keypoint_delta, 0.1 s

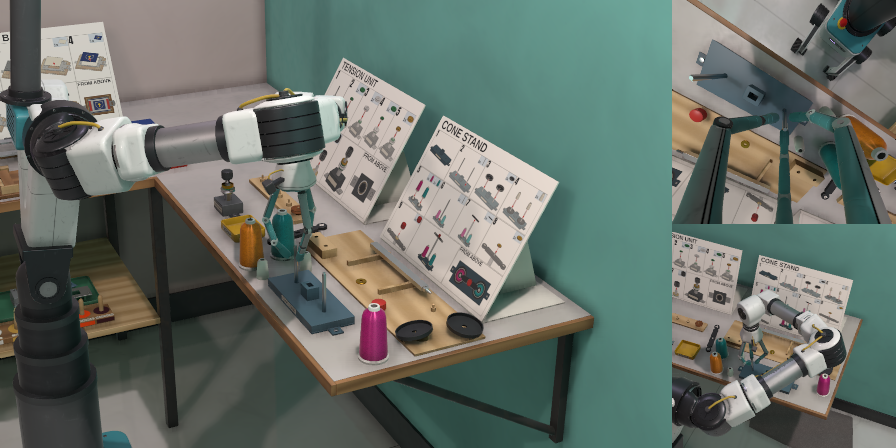R -80 952 1956, 1 100 0, -45 0 89, 19, tips 0 -15 200, 14 8 200, -15 9 200. Base. Camera 1037, 0 41 91, 100 0 0

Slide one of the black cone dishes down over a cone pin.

R499500500503500495498500503t500497500i503502500m498501500 B500500500
